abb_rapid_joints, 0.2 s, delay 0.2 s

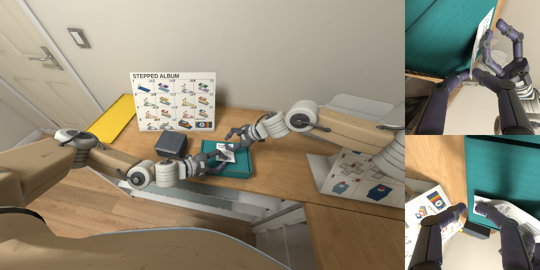R joints 78 20 -91 82 -46 -4 -44, 474 -18 83, 21 56 -80, -95 -9 -30, 14, tips 0 -19 146, 0 12 144. L joints 55 32 -110 115 27 -34 -100, 374 -15 96, 57 -74 -37, 59 5 81, 0, tips 0 7 146, 0 -8 147. Torso joints 509. Base. Head 12 50. Camera 92 16 574, 63 13 -77, 21 -98 0
T_ROB_R: MoveAbsJ [78.2,19.8,-91.2,81.6,-46.5,-3.9,-44.0], vmax, fine, tool0;
T_ROB_R: g_MoveTo 14.1;
T_ROB_R: Set_thumb [0.0,-19.0,146.0];
T_ROB_R: Set_index [0.0,11.7,143.7];
T_ROB_L: MoveAbsJ [54.5,32.0,-109.6,115.5,26.6,-33.7,-100.1], vmax, fine, tool0;
T_ROB_L: g_MoveTo 0.0;
T_ROB_L: Set_thumb [0.0,6.9,145.6];
T_ROB_L: Set_index [0.0,-7.7,146.5];
Set_torso [508.8];
Set_base [0.0,0.0,0.0];
Set_head [11.9,50.1];

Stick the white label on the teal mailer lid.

T_ROB_R: MoveAbsJ [77.2,19.0,-92.0,80.0,-45.7,-4.3,-45.0], vmax, fine, tool0;
T_ROB_R: g_MoveTo 46.1;
T_ROB_R: Set_thumb [0.0,-19.2,146.1];
T_ROB_R: Set_index [0.0,43.6,151.9];
T_ROB_L: MoveAbsJ [55.7,32.4,-109.1,116.0,25.0,-34.1,-98.6], vmax, fine, tool0;
T_ROB_L: g_MoveTo 13.4;
T_ROB_L: Set_thumb [0.0,16.2,145.7];
T_ROB_L: Set_index [0.0,-17.7,146.3];
